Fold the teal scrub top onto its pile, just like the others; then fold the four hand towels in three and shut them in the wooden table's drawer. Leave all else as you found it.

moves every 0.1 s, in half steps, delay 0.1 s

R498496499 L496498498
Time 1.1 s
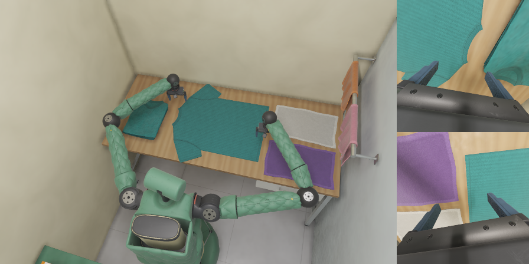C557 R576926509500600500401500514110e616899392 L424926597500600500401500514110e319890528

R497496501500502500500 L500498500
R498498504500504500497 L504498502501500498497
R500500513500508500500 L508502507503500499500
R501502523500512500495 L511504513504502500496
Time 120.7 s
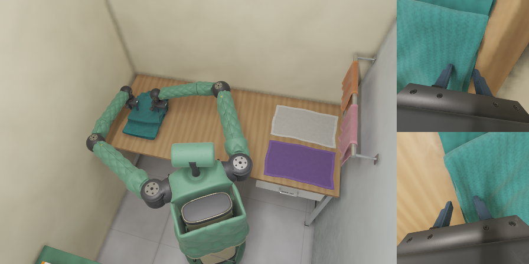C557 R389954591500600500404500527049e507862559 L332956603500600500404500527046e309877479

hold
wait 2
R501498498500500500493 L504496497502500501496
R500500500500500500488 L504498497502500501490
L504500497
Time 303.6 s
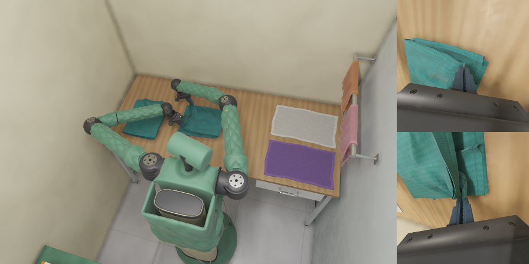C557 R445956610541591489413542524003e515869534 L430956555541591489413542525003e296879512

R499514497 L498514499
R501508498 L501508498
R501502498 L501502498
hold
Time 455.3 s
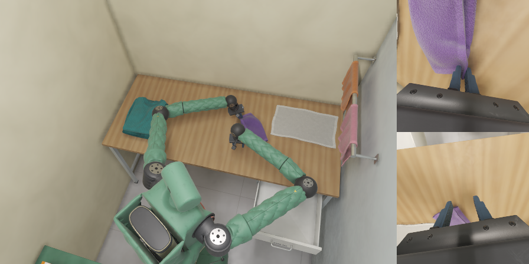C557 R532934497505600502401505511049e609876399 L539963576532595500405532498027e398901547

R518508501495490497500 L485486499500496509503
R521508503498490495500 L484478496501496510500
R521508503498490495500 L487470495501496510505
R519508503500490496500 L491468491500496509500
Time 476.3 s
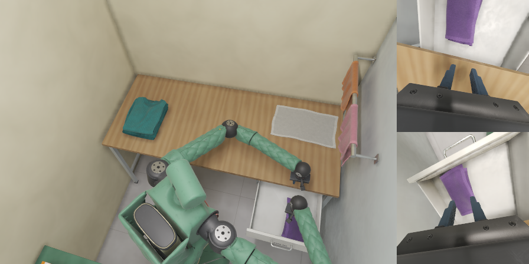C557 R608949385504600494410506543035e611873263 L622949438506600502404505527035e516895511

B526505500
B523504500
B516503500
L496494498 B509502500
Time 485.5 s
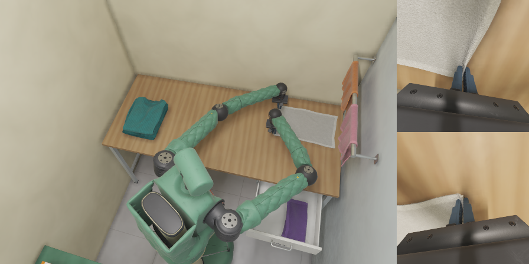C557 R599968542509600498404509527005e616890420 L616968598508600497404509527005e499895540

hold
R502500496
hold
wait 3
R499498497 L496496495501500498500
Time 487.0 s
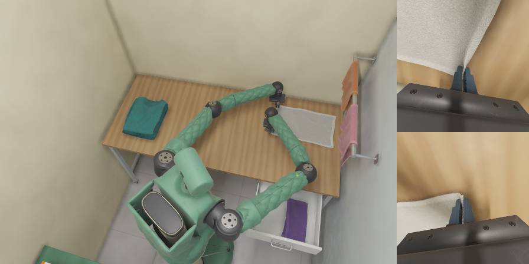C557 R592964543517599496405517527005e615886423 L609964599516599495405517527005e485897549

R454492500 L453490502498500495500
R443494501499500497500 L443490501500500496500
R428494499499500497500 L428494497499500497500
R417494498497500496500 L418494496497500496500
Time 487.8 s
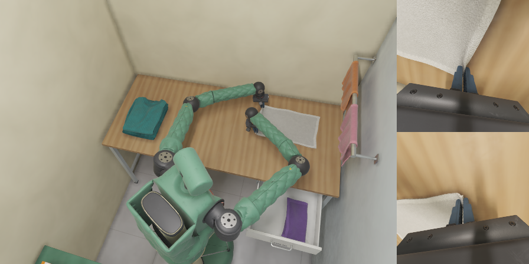C557 R560963543521597494406522527005e606886435 L578963599522598495406522526005e444898564

R401496498499500497500 L401496498497500496500
R400496500499500497500 L400496500
R403496502499500497500 L403496502497500496500e419502506
R409496505499500497500 L409496505e421496502
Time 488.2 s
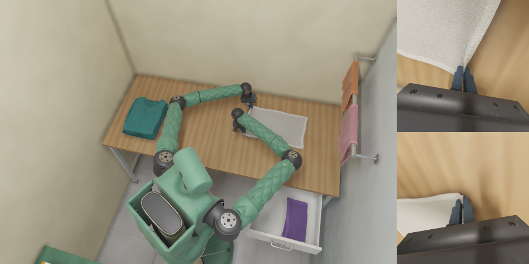C557 R536963543524597493407525526005e598887444 L554963599525597493407526526005e421899566

R410496510 L410494510
R414496515 L414496512
R414496519 L414496519
R420494522 L419494524
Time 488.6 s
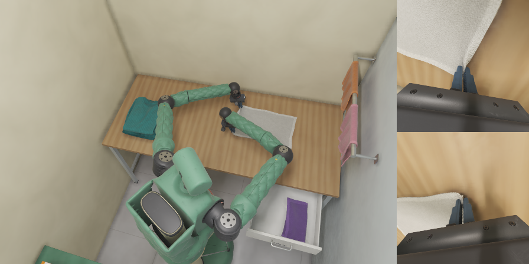C557 R520962546525597493407526526005e586888453 L537963602525597493407526526005e403897565

R427494521 L427492521
R438494518 L438494518
R447492514 L447492514
R455488512 L455488512e477494496
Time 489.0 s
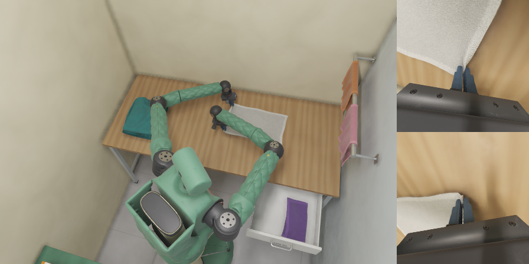C557 R505962550524597493407526526005e576888461 L522962606525597493407526526005e391895563

R471482507e470510518 L472480505e491490500
R488474500503500504500 L487472502503500504500
R506456494502500508500 L506458494502500508500
R521442491503500511500 L521442491503500511500
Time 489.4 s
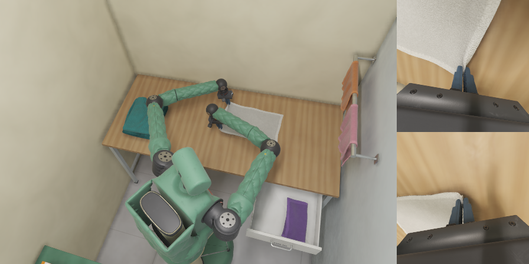C557 R502956551522597494406523527005e575887461 L519957607522597494406523526005e390891564

R529438489504500514500 L529436489504500514500
R533446486504500514500 L534442487504500514500
R543452485504500514500 L543452485503500515500
R551456482505500516500 L552458480505500516500
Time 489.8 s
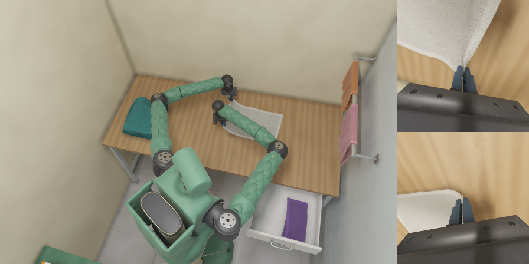C557 R511944549510599497404511527005e586884454 L528944605510599496404511527005e400888566

R559472480507500517500 L559470480507500517500
R565482476506500519500 L564480478507500517500e605488507
R568490476506500519500 L567488477506500519500e608492502
R570494477507500517500 L569492474506500519500e611498497
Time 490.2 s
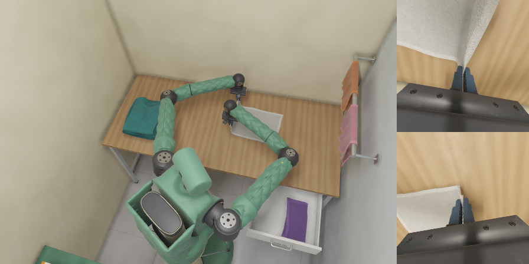C557 R523941545498600501404498527005e599886442 L540941601499600500404499527005e418885568

R568502476504500518500 L571500475507500517500
R565506476504500518500 L567506477507500517500
R564518478505500516500 L563518477507500517500
R562530479505500516500 L562528479507500517500
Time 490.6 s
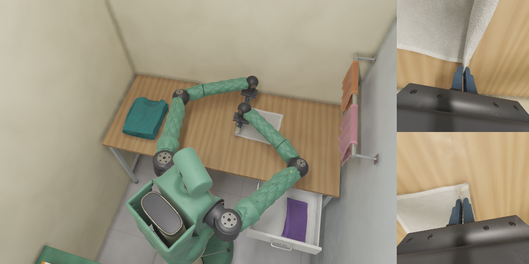C557 R538943541485599504405485527005e610892429 L556943597485599504405485526005e440885567

R553538481505500516500 L553536481505500516500
R544542483506500515500 L544540483506502515500
R533540486506500515500 L533540486506502515500e581518473
R524538490505500512500 L524538490505500512500e571516475
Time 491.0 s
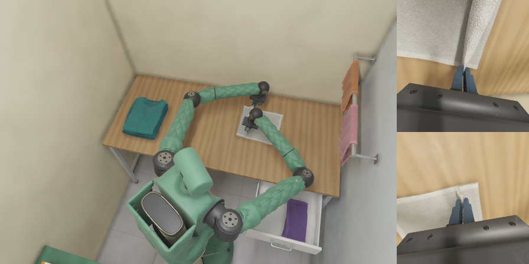C557 R549952538473596507407472526005e615901418 L566953594473596507408472526005e456888563

R518534492502500508500 L518532492502500508500e561520476
R515528494502500505500 L513528493502500505500e548522479
R509522496503500504500 L510520494503500504500e542516482
R506518494503500504500 L507516495
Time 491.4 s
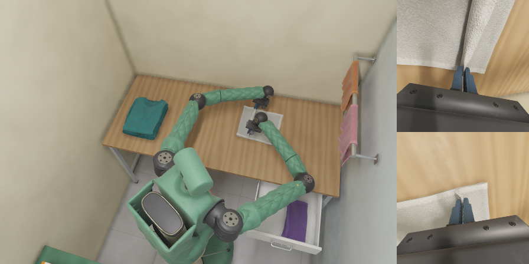C557 R552960537469594509409467525005e616907414 L570960593468594509409467526005e463890560

R505512496 L506512494502500501500
R503510495 L502510496
R502506496 L501506498502500501500
hold
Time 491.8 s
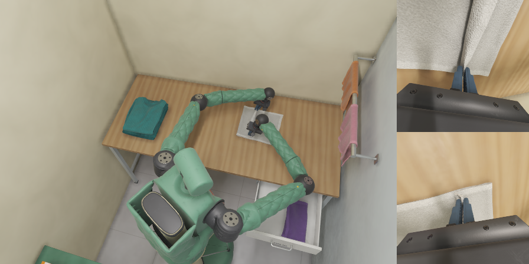C557 R553962537468594509409467525005e616909413 L570962593468594509409467525005e465891560

R499498497499500502500 L499498497
hold
hold
L499496497499500502500
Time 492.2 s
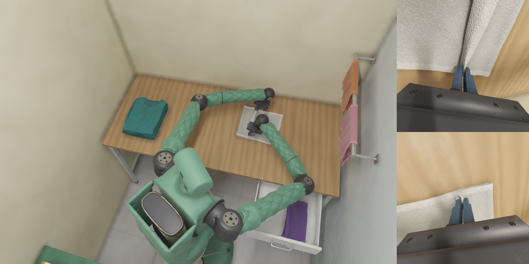C557 R553962537467594509409466526005e616909413 L570963593468594509409466525005e465891560

hold
hold
R502498496 L502498496
R505500496 L505500496
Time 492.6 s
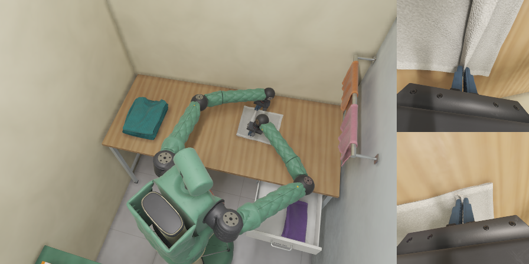C557 R553963537467594509409466526005e616909413 L570963593467594509410466526005e465891559

R509504496 L508502493
R513506493502500501505 L511504492500500500505
R513502493501500498500 L513502493501500498500
R513500493501500498517 L513500493501500498517
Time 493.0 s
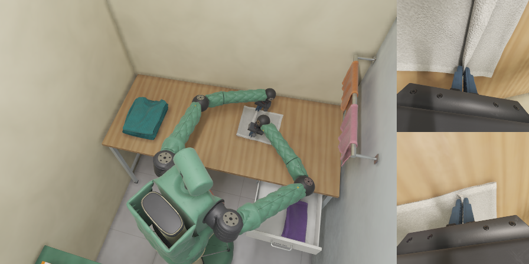C557 R556964536468594509409467525017e617909412 L573964592468594509409467526020e467892558

R510498494499500497500 L510496494
R513498493499500497503 L511496492499500497503
R518494492499500497500 L518496492498500495500
R526494489498500495503 L526494489498500495503
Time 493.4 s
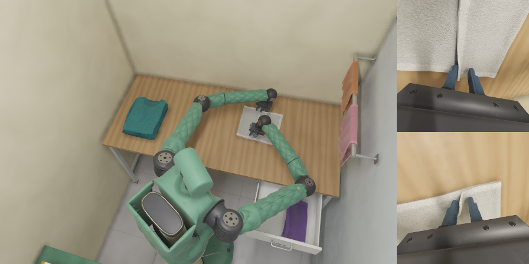C557 R559964535470595509409468526025e618908411 L576964591470595508409469526025e469893557

R535484485498500492500 L538482484498500492500
R547472480497500489503 L546470482499500490503
R559458475497500489500 L554458480498500487500e554488477
R569448469498500487503 L565450474496500486503
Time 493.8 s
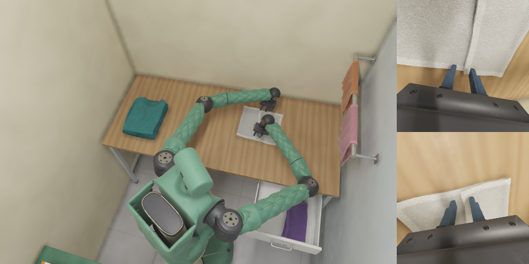C557 R569959532476597507407475526031e621903407 L586959588476597507407476526031e475891555

R581450465496500486500 L579450468496500486500
R588462459494500485500 L584460466496500486500
R585480462495500488500 L581478469498500487500
R576494466497500489500 L573494471497500489500
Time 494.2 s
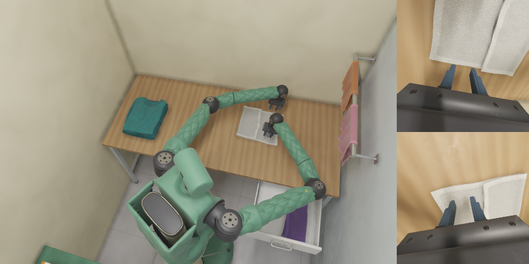C557 R587952525486599504405486527034e627894400 L603951583486599504405486527034e487889549

R559506475498500492500 L559508475498500492500
R540510481499500493500 L541512484499500493500
R526512487498500495500 L525510488
R513508493 L511506492500500496500
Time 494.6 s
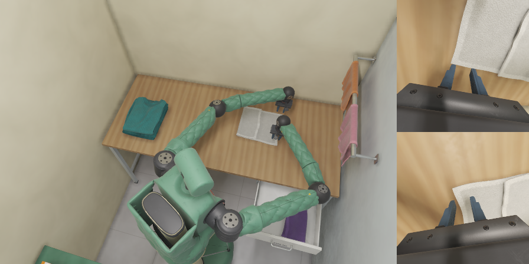C557 R598954520491600503404491527034e629893395 L614954579491600502404490527034e495890544

hold
R498498499 L498498499
hold
hold
hold
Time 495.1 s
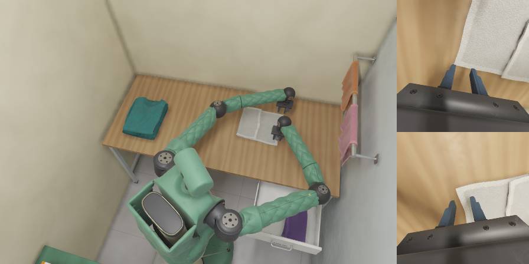C557 R599955520491600502404491527034e629893394 L615955579492600502404492527034e496891544

hold
R497496501
R496496503
hold
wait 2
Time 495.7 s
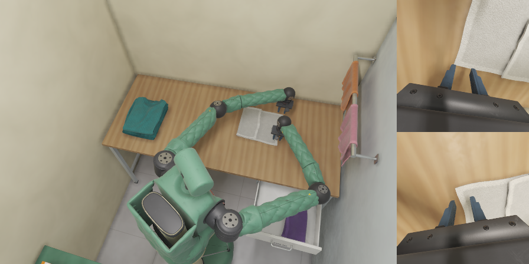C557 R598955521491600502404491527034e629893395 L615955579492600502404492527034e496891544

R498508499501502498500 L502508492500502500500e535504474
R500522500 L505520487
R503532499500504500500 L507530483500504500500
R503536499500506500500 L505536487500504500500
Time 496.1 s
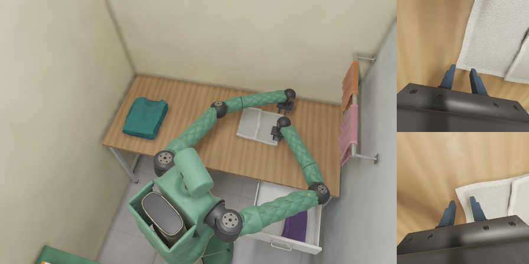C557 R599959521492600503405491528034e628895395 L616959577492600502405492528034e497892542

R500538500 L502536492500504500500
R498532499 L496532498
R498524499500500500500 L496524498
R496516498 L496516498
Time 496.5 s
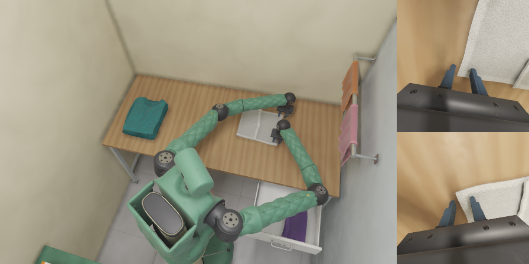C557 R599967521492600503405491530034e628899395 L617967576492600503405491530034e498896540

R496508498 L497506496
R498500499
hold
hold
hold
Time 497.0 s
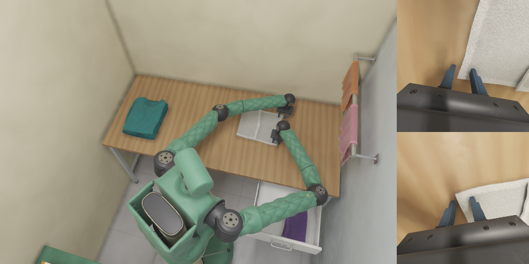C557 R599968521492600503405491530034e627900395 L617968576492600503405491530034e499897540

hold
hold
R499498497
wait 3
R497498501500500500496 L496498500500500500496
R495498502500500500491 L493498501500500500491
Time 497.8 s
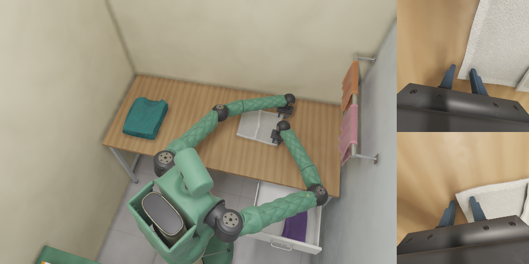C557 R599968521492600503405491530030e627900395 L617968576492600503405491530034e499897540

R493498501 L491498500
R493498501500500500494 L493498501500500500494
R493500501 L493498501
R493500501498500499495 L493498501500500500495
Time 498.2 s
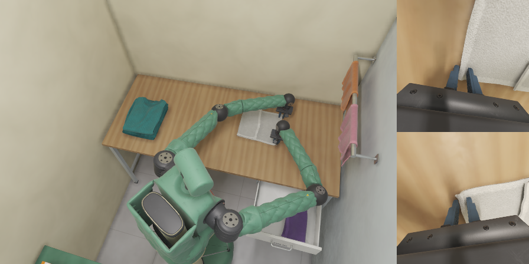C557 R598968521491600503405491530014e627900395 L616968576491600503405491530014e498897541

R493500501 L491498500
R495500502500500500496 L493500501501500498495
R493500501 L493498501
R493500501500500500497 L492500502500500500497
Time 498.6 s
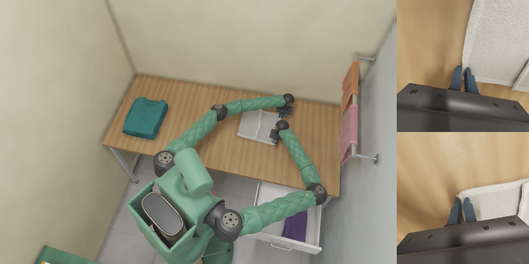C557 R597968521491600503405491530010e627900396 L615968576492600503405491530009e496897542

R493500501 L492500502
R493502501 L493500501
R493500501 L492500502
R491500500 L492500502
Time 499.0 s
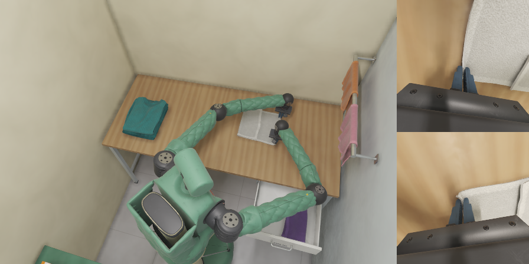C557 R596968522491600503405491530005e627900396 L614968577492600503405491530005e495897542

R493502501 L493500501
hold
hold
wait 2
R496492500 L496492500
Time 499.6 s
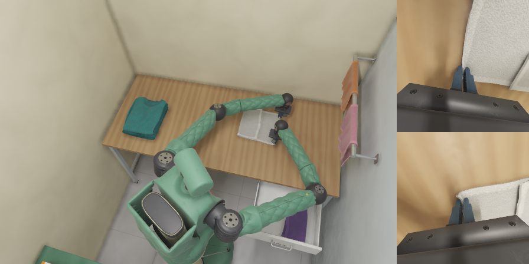C557 R596968522491600503405491530005e627900397 L613968577492600503405491530005e495897543

R493480501499500497500 L493480501
R490462501 L490460501499498497500e508484498
R482444504499498497500 L484442505
R471430507498498495500 L473430508498500495500
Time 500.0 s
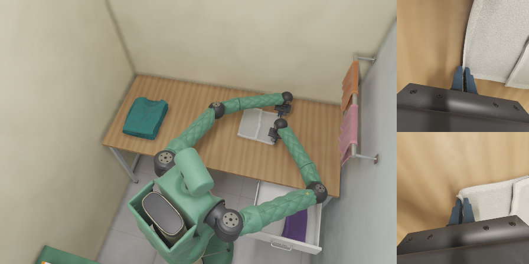C557 R594961523493600502405493530005e627896398 L611961578493600502405492529005e491893546

R460424510498500492500 L460424510498500492500
R447430517496500491500 L444430519497500489500
R437436523495500488500 L435436524495500488500e434488537
R426446528496498486500 L424446527493498487500
